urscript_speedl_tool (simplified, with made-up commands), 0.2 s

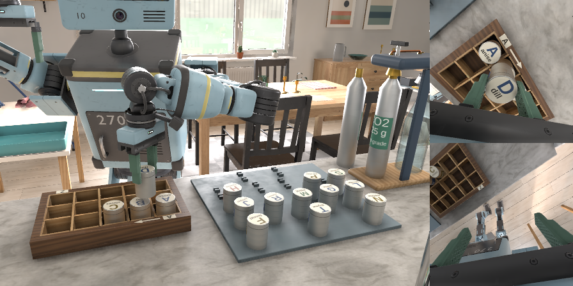R -495 115 896, 0 100 0, -100 0 3, 110. L -159 358 745, 0 100 0, -47 0 -88, 46. Base. Camera 505, 0 35 94, 100 -1 0

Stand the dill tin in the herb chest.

right: speedl(in_tool([0.000, 0.000, 0.000, 0.00, 0.00, 0.00]), a=5)
right: rq_move(0)
left: speedl(in_tool([-0.164, 0.172, 0.004, 0.01, 0.01, -0.04]), a=5)
left: rq_move(166)
set_base([0.000, 0.000, 0.00])
